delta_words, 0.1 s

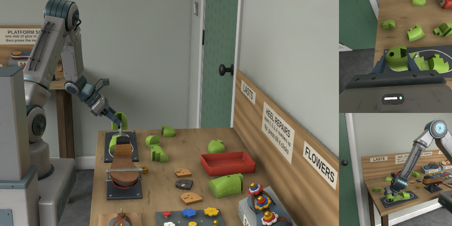R -195 628 1782, 72 69 11, 14 2 -99, 55. Base. Camera 709, 1 32 95, 100 -2 0

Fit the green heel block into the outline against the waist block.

R right 2 down 2 tipnear 1 tipright 1 close 14 B500500500
